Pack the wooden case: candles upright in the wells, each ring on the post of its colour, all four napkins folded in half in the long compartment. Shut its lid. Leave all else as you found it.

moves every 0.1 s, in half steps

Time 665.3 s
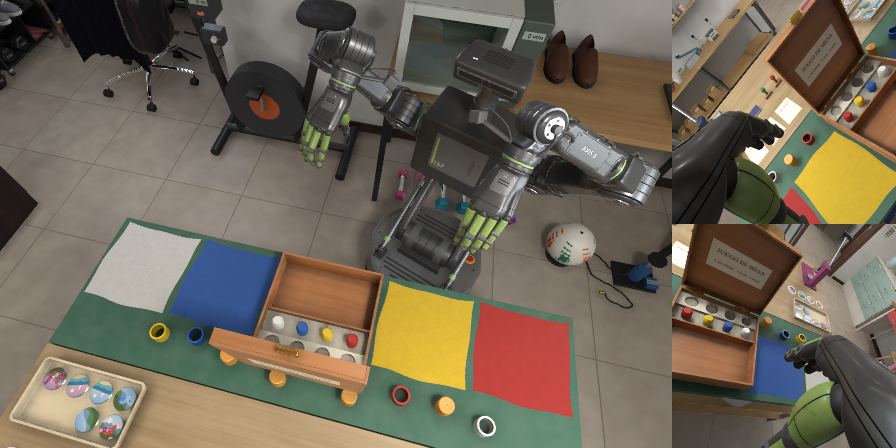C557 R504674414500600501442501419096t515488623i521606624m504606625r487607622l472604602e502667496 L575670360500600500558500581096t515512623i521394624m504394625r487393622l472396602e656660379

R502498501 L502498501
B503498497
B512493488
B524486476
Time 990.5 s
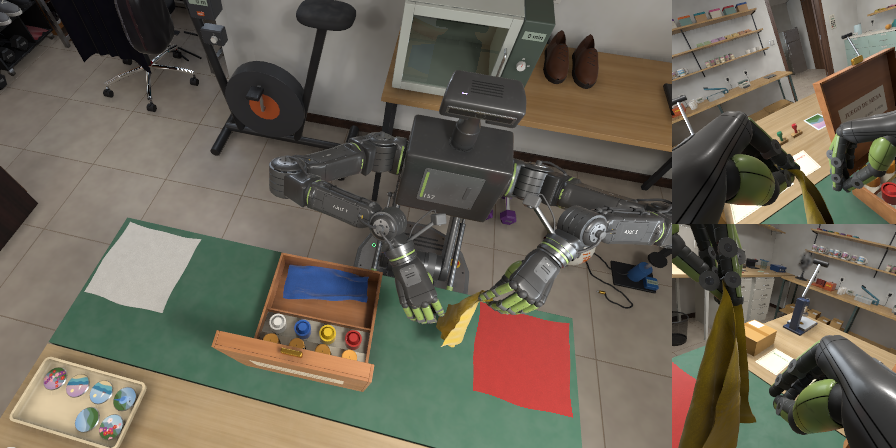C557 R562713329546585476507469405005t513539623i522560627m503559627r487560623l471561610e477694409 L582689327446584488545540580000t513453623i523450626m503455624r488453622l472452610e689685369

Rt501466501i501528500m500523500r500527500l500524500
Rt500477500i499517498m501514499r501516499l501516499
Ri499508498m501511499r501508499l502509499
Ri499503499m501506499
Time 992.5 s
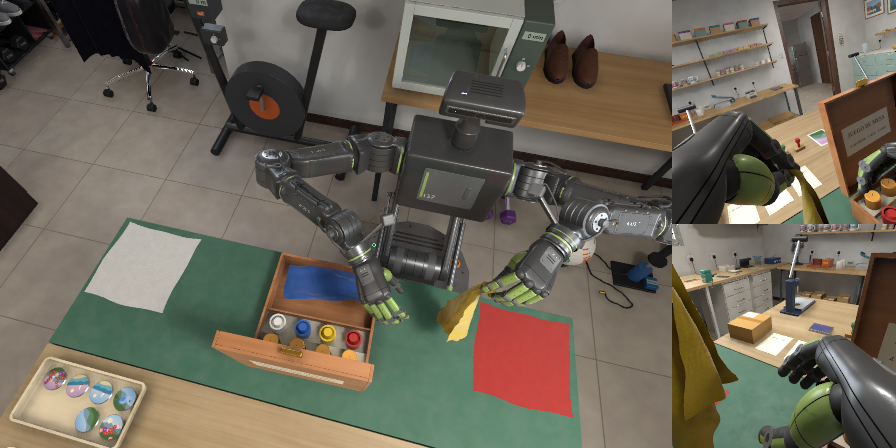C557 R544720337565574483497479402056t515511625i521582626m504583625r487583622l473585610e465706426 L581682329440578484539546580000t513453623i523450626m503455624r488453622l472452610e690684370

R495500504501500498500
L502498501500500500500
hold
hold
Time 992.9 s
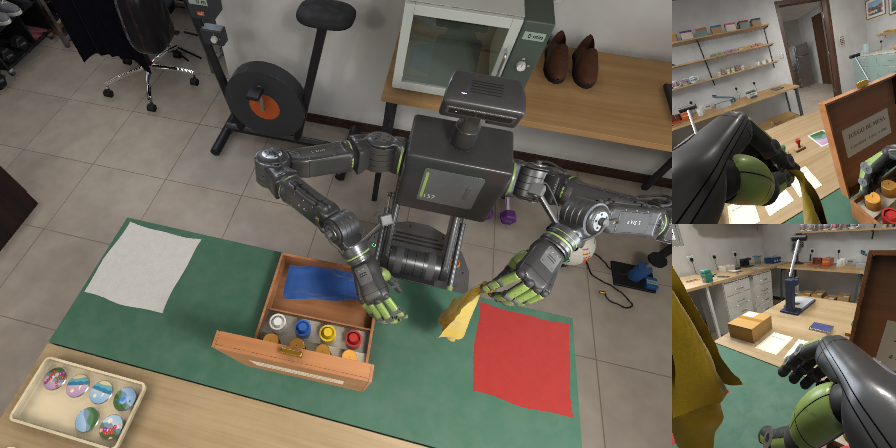C557 R544720337565574483497480402056t515511625i521582626m504583625r487583622l473585610e465706427 L581682329440578484539546580000t513453623i523450626m503455624r488453622l472452610e690684370

hold
L502498504
hold
hold
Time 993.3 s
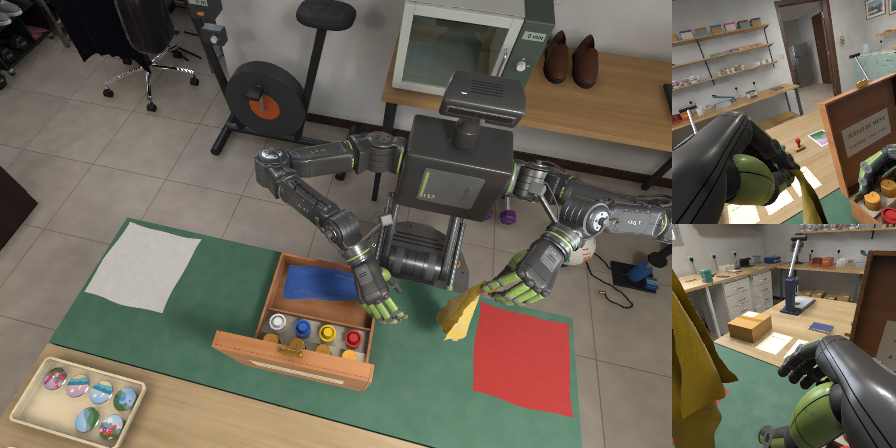C557 R544720337565574483497480402056t515511625i521582626m504583625r487583622l473585610e465706427 L581682329440578484539546580000t513453623i523450626m503455624r488453622l472452610e690684371

hold
hold
hold
hold
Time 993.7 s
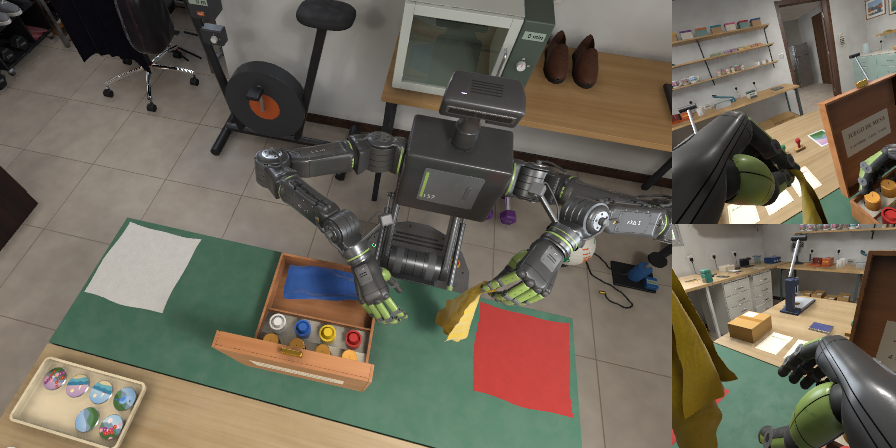C557 R544720337565574483497480402056t515511625i521582626m504583625r487583622l473585610e465706427 L581682329440578484539546580000t513453623i523450626m503455624r488453622l472452610e690684371

hold
hold
hold
hold
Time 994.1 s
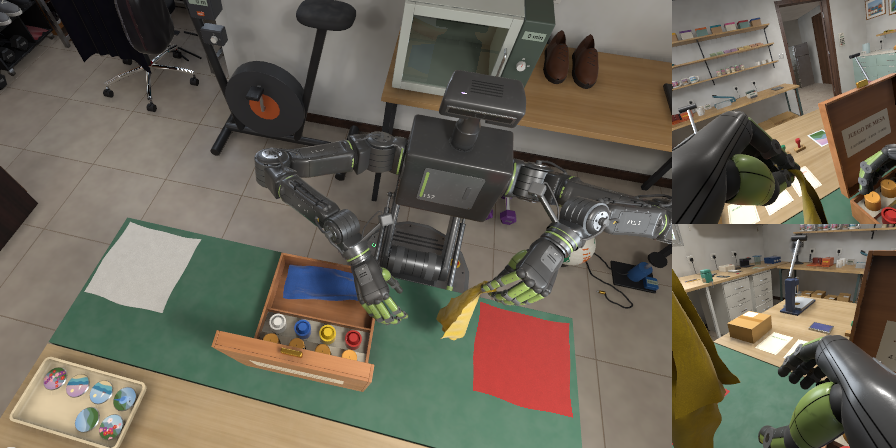C557 R544720337565574483497480402056t515511625i521582626m504583625r487583622l473585610e465706427 L581682329440578484539546580000t513453623i523450626m503455624r488453622l472452610e690684371

hold
hold
hold
hold
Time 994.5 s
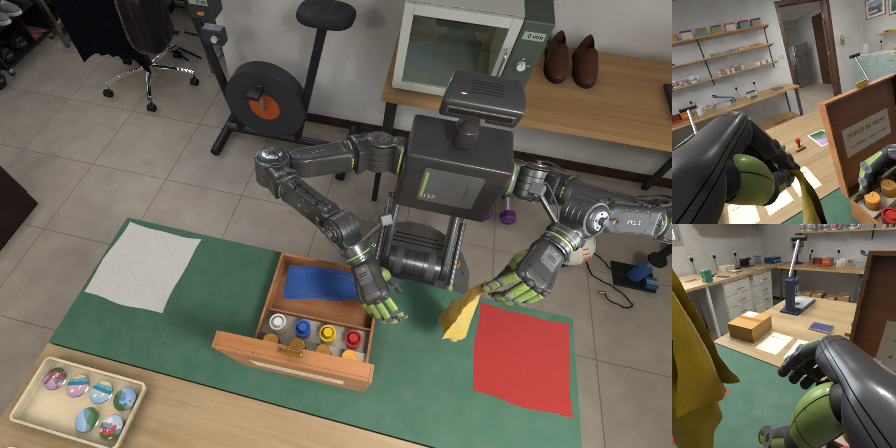C557 R544720337565574483497480402056t515511625i521582626m504583625r487583622l473585610e465706427 L581682329440578484539546580000t513453623i523450626m503455624r488453622l472452610e690684371

hold
hold
hold
hold
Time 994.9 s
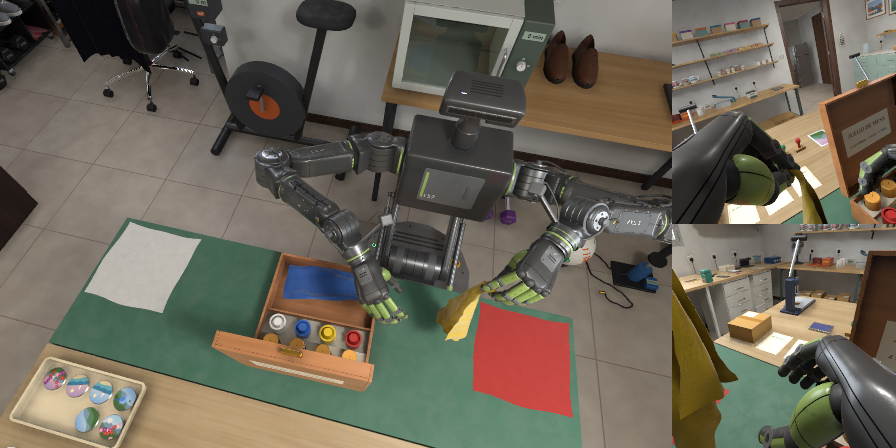C557 R544720337565574483497480402056t515511625i521582626m504583625r487583622l473585610e465706427 L581682329440578484539546580000t513453623i523450626m503455624r488453622l472452610e690684371

hold
hold
hold
R511504493503496495500t500505500i500494500m500494500r500494500l500496500
R522508483505490489500t500511500i500488500m500488500r500488500l500490500
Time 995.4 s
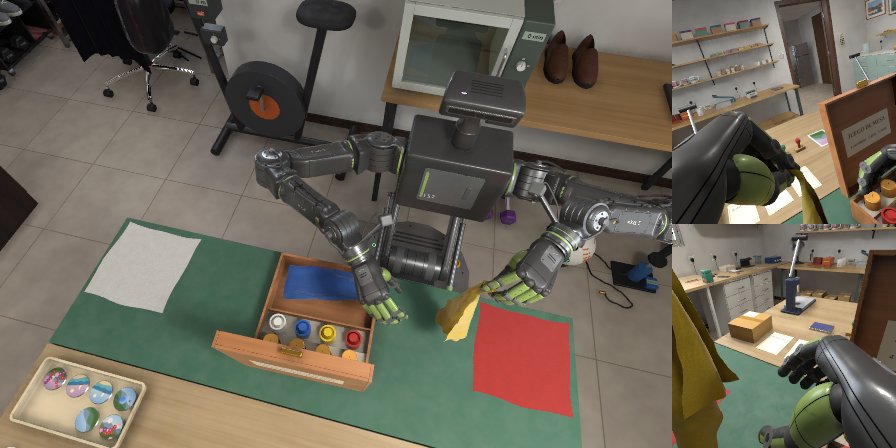C557 R544720336567573484498481402054t515512625i521581626m504581625r487581622l473584610e465706426 L581682329440578484539546580000t513453623i523450626m503455624r488453622l472452610e690684371

R532512475506488487500t500511500i500488500m500488500r500488500l500490500
R534514471507486485500t500511500i500488500m500488500r500488499l500490499
R537514471508484484500t500510500m500495500r500494499l500491500
R537514471506484483500t500504500m500495500r500496500l500496500
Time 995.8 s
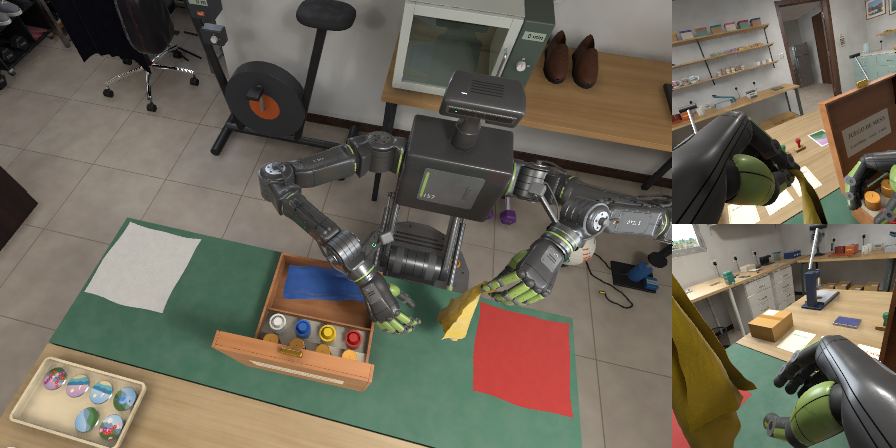C557 R552723331575566496507486401026t515525625i521566626m504567625r487567621l473571609e468711417 L581682329440578484539546580000t513453623i523450626m503455624r488453622l472452610e690684371

R537514471506486483500t500501499i500498499m500499500r500498500l500496500
R538514472508486484500t501505499i500497499m500497500
R538514472508486484500t500502500i500500499m500499500
R535514472505486484500i500501500
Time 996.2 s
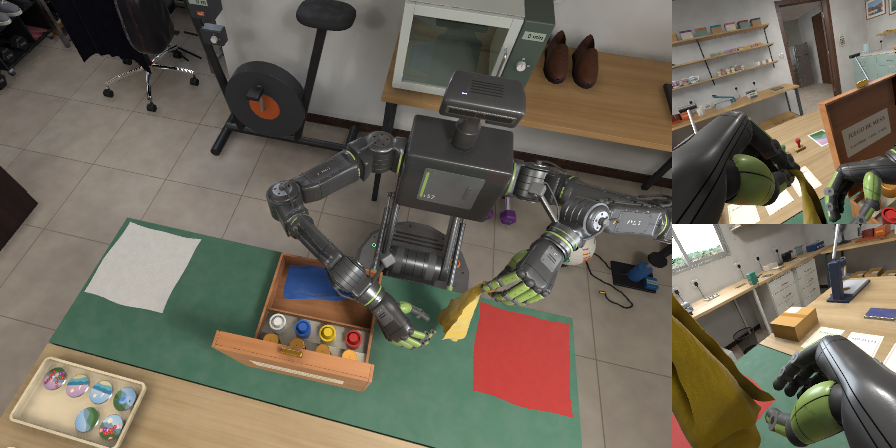C557 R560726324583555508516490402019t515530624i521563625m504564625r487565621l472567609e474718406 L581682329440578484539546580000t513453623i523450626m503455624r488453622l472452610e690684371

R527510479506488487500
R520506486503492490500 L501498503
R511502493
hold
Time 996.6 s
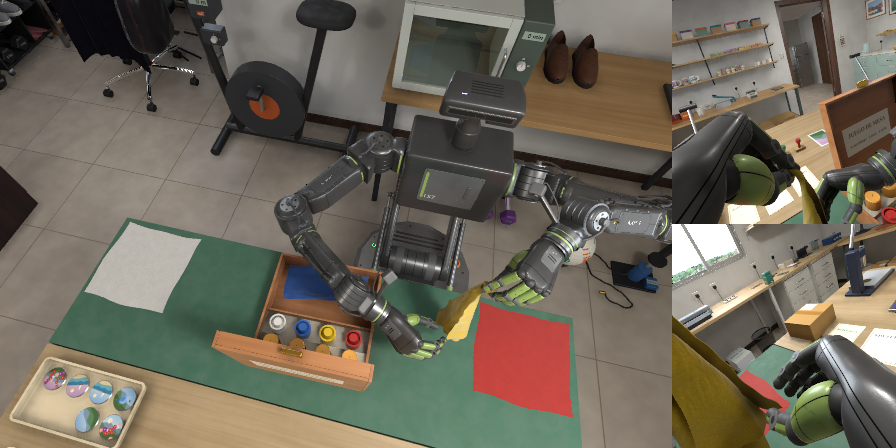C557 R565728321586549515522491403020t515529625i521564625m504564625r487565621l472567609e479724401 L581682329439578484539546580000t513453623i523450626m503455624r488453622l472452610e690684371

R501498503500500500500
hold
R502500501
R512506503e502492497
R524512503e507496492
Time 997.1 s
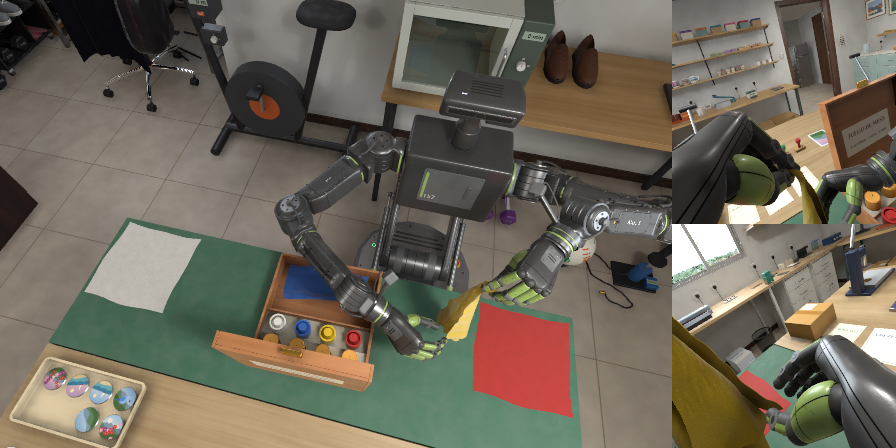C557 R566729321586549515522491403020t515529625i521564625m504564625r487565621l472567609e479723400 L581682329439578484539546580000t513453623i523450626m503455624r488453622l472452610e690684371

R530512504e508500491
R531514503
R528516503
R524508503
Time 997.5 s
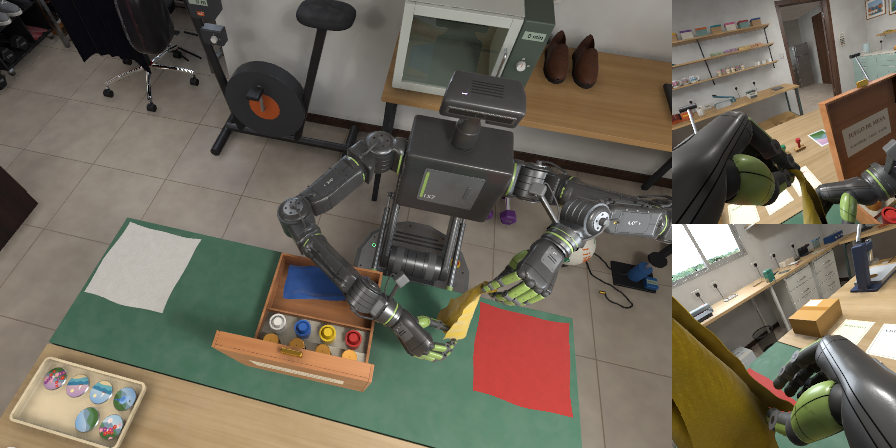C557 R573732321586549515522491403020t515529625i521564625m504564625r487565621l472567609e481723398 L581682329439578484539546580000t513453623i523450626m503455624r488453622l472452610e690684371

R514506504
hold
hold
hold
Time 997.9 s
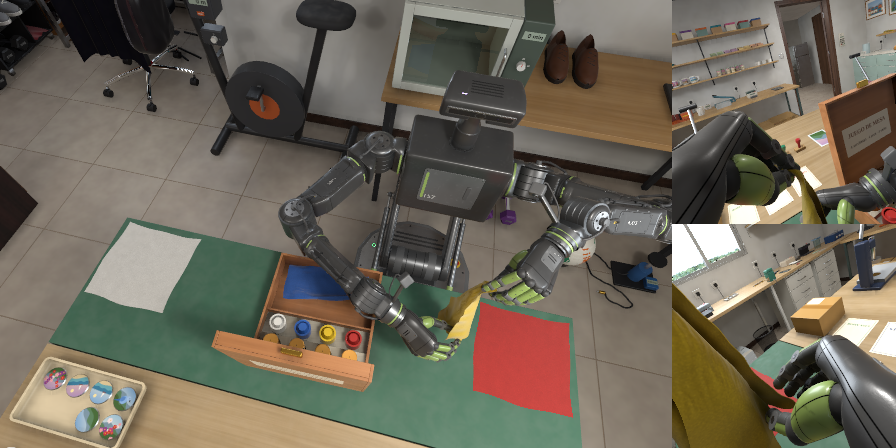C557 R575733321586549515522491403020t515529625i521564625m504564625r487565621l472567609e481724398 L581682329439578484539546580000t513453623i523450626m503455624r488453622l472452610e690684371

Rt500506500i500496500m500495500r500495500l500495500
hold
Rt500506500i500496500m500495500r500495500l500495500
Rt500506500i500496500m500494500r500495500l500495500
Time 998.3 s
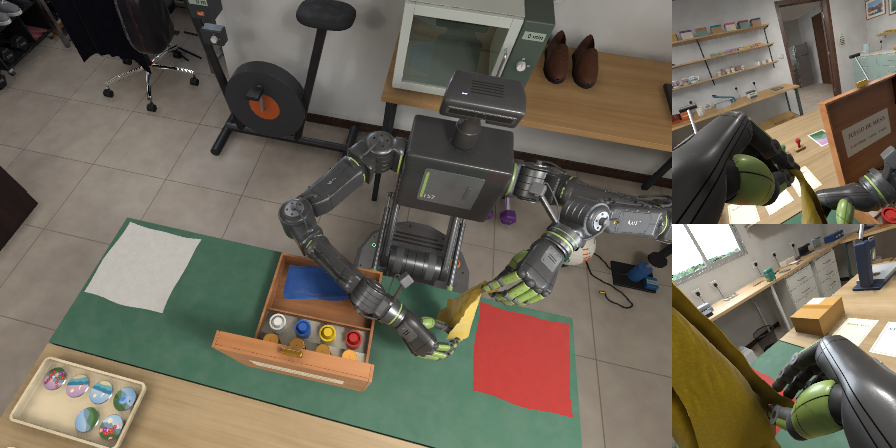C557 R574733321586549515522491403011t515534625i521560625m504559625r487560621l472562609e481724398 L581682329439578484539546580000t513453623i523450626m503455624r488453622l472452610e690684371

Rt500505500i500496500m500495500r500495500l500495500
Rt500505500i500495500m500494500r500495500l500495500
Rt500506500i500495500m500494500r500495500l500495500
Rt500506500i500495500m500494500r500495500l500495500
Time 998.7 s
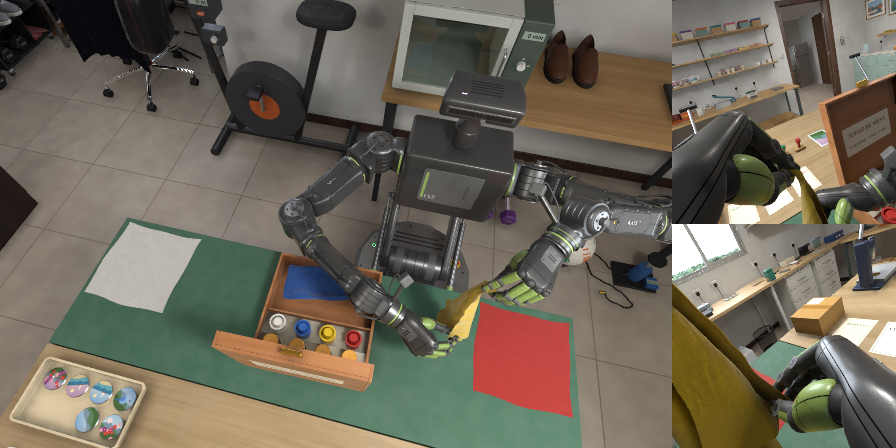C557 R574733321586549515522491403000t515540625i521555625m504552626r487554622l472556609e481724398 L581682329439578484539546580000t513453623i523450626m503455624r488453622l472452610e690684371

Rt500506500i500495500m500494500r500495500l500494500
Rt500506499i500493499r500495500l501495500
Ri500492498
Rt501516495i499492497m501496497
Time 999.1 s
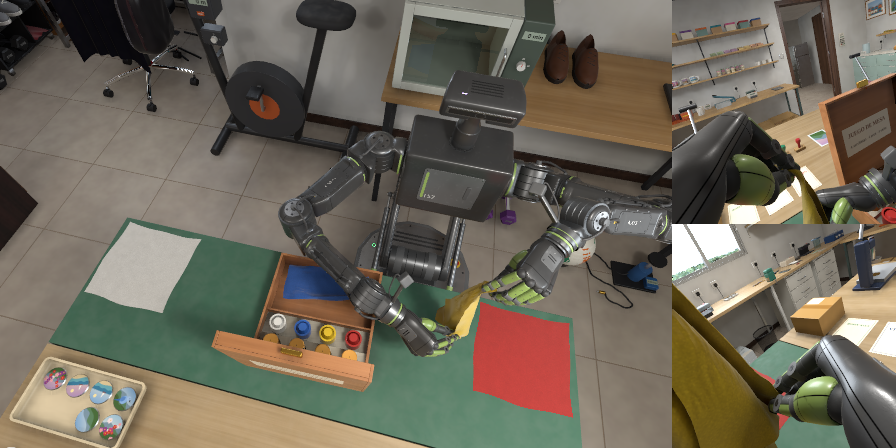C557 R574733321586549515522491403000t515540626i522553626m504548627r487548622l473549609e481724398 L581682329439578484539546580000t513453623i523450626m503455624r488453622l472452610e690684371

Rt502529489i498486494m501492495
Rt504540481i497480491m501490494
Rt504539480i497479490m501490494
hold
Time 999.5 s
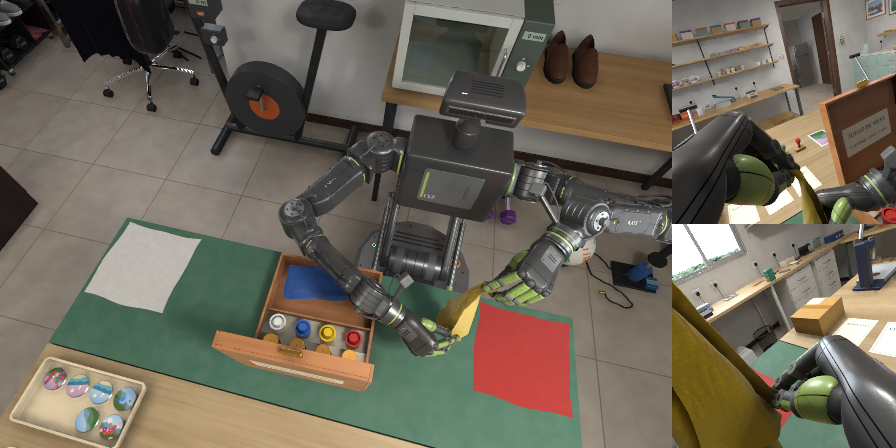C557 R574733321586549515522491403000t516546625i522554627m503547625r487547622l473549609e481724398 L581682329439578484539546580000t513453623i523450626m503455624r488453622l472452610e690684371

hold
hold
hold
hold
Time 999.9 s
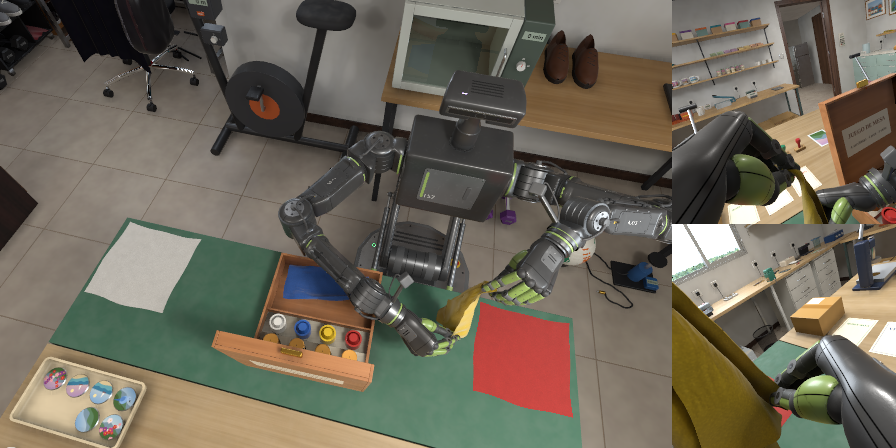C557 R574733321586549515522491403000t518547625i523555627m507549626r487547622l473549609e481724398 L581682329439578484539546580000t513453623i523450626m503455624r488453622l472452610e690684371

hold
hold
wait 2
R498496503499500502500 L501498503
R497494505 L501496505
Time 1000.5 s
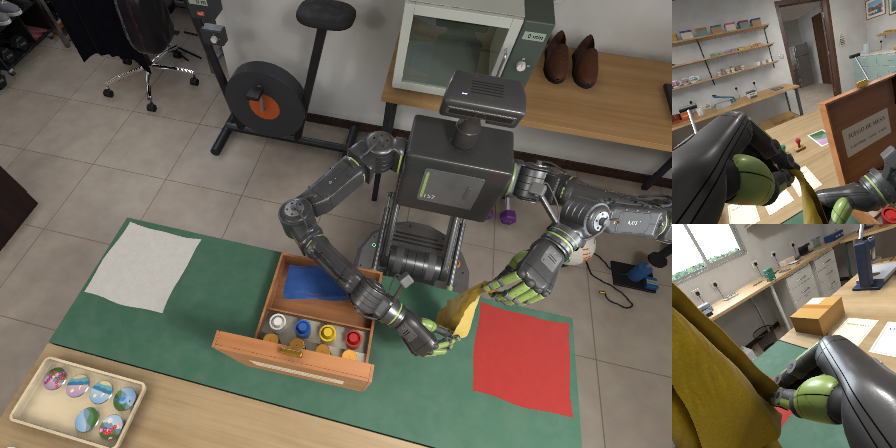C557 R574733321586549515522491403000t518547625i523555627m507549626r487547622l473549609e481723398 L581682329439578484539546580000t513453623i523450626m503455624r488453622l472452610e690684371

R497492510499502506500 L505496508499500497500
R494492513497502510500 L505494510500500496500
R492486516495502511500 L508492514500500496500
R492486521494502513500 L510492515499500495500
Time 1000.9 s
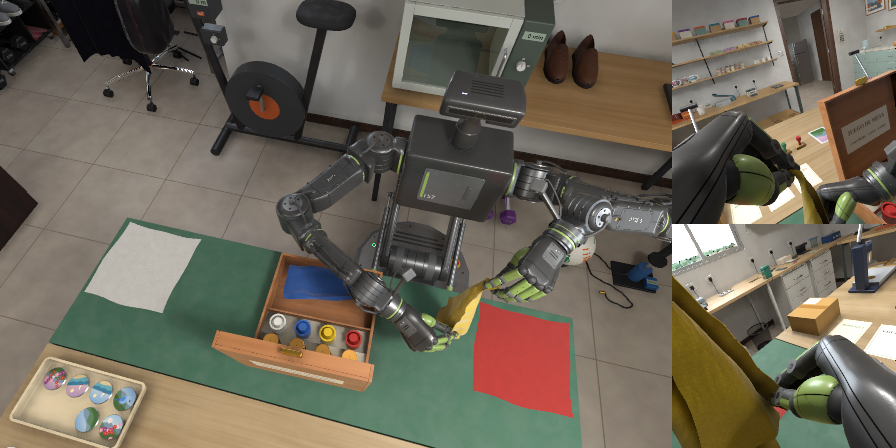C557 R573732324583555513521491403000t518547625i523555627m507549626r487547622l473549609e480719400 L583681330441580485540545580000t513453623i523450626m503455624r488453622l472452610e691683371

R490484524495502516500 L514492516500502493500
R489482526495502520500 L516494517501502491500
R488480528494502522500 L519496519499500490500
R487480529494502522500 L521496520499500490500
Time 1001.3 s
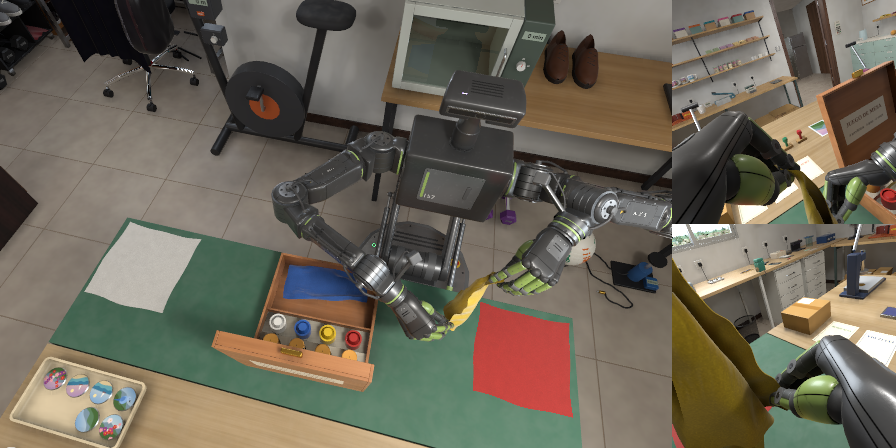C557 R570729328574566509521490403000t518547625i523555627m507549626r487547622l473549609e477711403 L586680334446583485543543580000t513453623i523450626m503455624r488453622l472452610e692682373

R486478531493502524500t502534482 L524498519499500490500
R486476534492504525500e492450525 L526502518500502488500
R485476536491504527500e493450526 L528506519501502487500
R484476537491502527500e496452526 L531510519501500487500
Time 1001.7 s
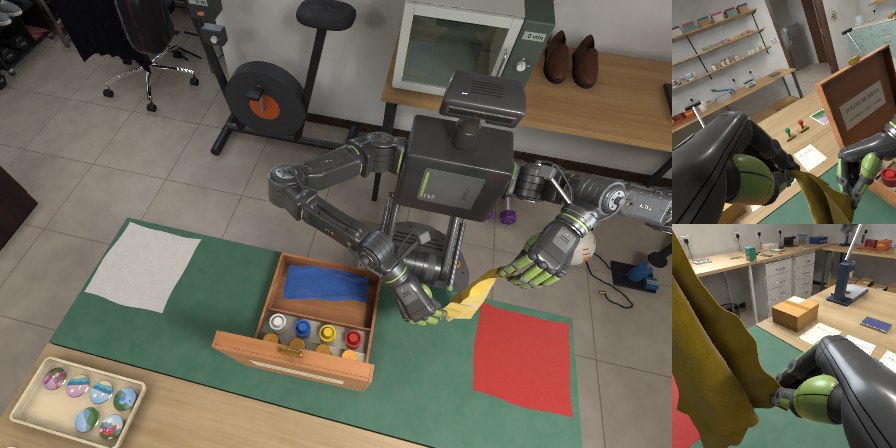C557 R567725335561579502520487403000t518547625i523556627m507550626r487547622l473549609e475700409 L592681337453587485547539579000t513453622i523450626m503455624r488453622l472452610e695682375

R484476537492502528500 L531516519500500488500
R485476540491504530500 L529522518500502488500
R485474540491504530500 L528524519499502486500
R485474540491504530500 L525528520499500486500
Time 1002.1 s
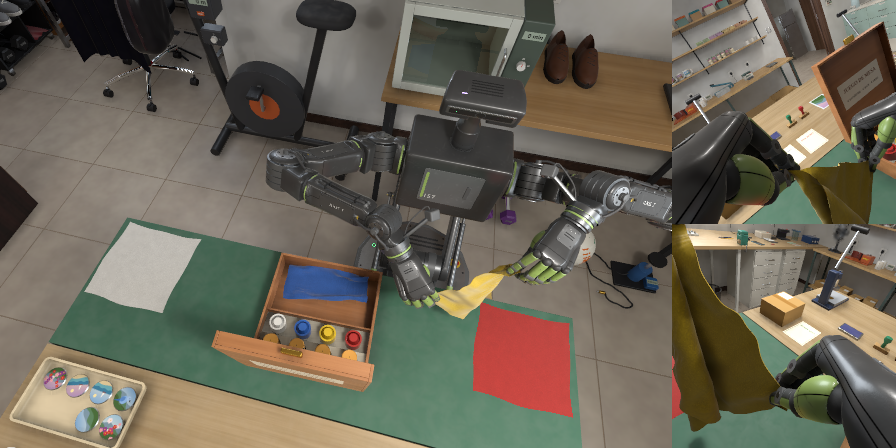C557 R562721343543590495521485403000t518548624i523556627m507549626r487547622l473549609e475691414 L599686341462591485551534579000t513452622i523450626m503455624r488453622l472452610e698684378

R483476539491504530500 L521532520499500486500
R484476537491504530500 L516534519501500487500
R484478537492502528500 L509534520500502488500e508502510
R487478537492502528500 L505534519500502488500
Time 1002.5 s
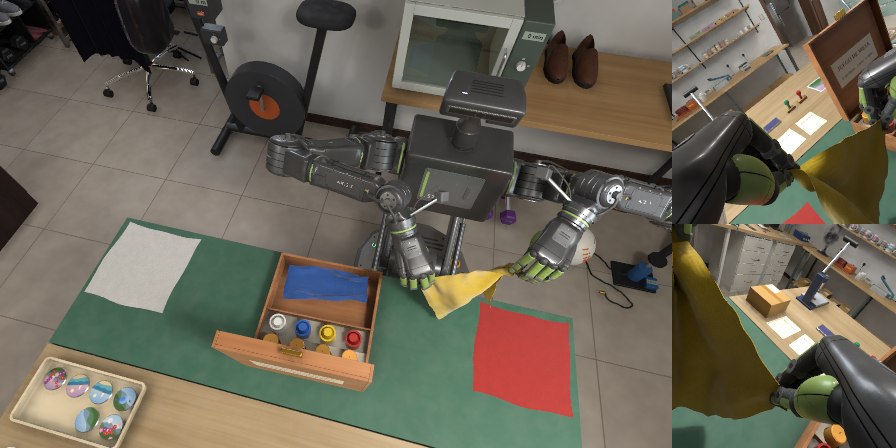C557 R558716350522597488521483404000t518548624i523556627m507549626r487547622l473549609e476684419 L603694345470594485554529579000t513452622i523450626m503455624r488453622l472452610e701686380

R485480536492504528500 L502532520500500488500
R486480534494504525500 L499530521500500488500
R486482531497502517500 L495526520500502488500
R486482531 L492524521500502488500
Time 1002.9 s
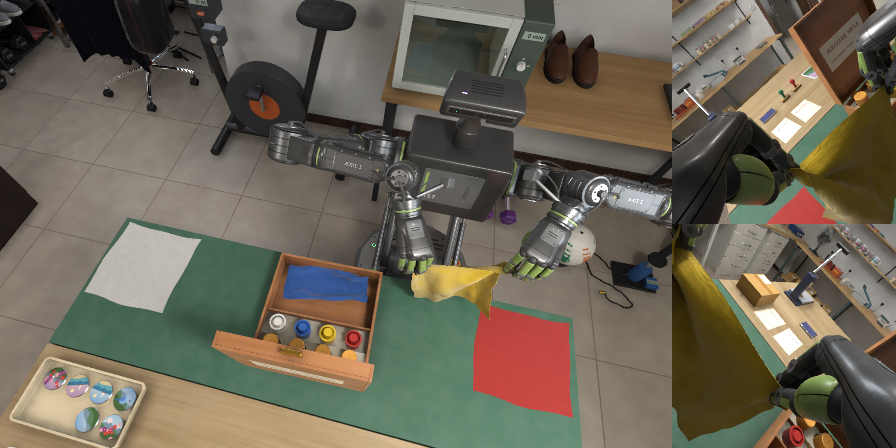C557 R555712357505598483522482404000t518548624i523556627m507549626r487547622l473549609e477678423 L603701349478597486557525578000t514452622i523450626m503455624r488453622l472452610e701686380

R483484527e492494528 L490520520500500488500
R484484526 L491516518499500490500
R486486522 L492512516500500493500
R489488519 L493512515500500493500
